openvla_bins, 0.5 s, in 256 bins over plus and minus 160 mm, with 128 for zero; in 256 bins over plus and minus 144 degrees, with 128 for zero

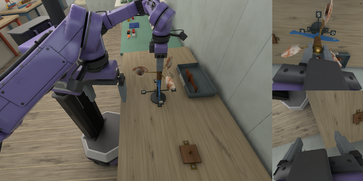R -89 20 426, 9 69 72, 99 1 -13, 94. L 108 -113 619, 8 69 72, 9 -72 68, 29. Base. Camera 1402, -8 -69 -72

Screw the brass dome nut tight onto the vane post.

128 128 128 128 128 128 255 128 128 128 133 165 167 0 128 128 128
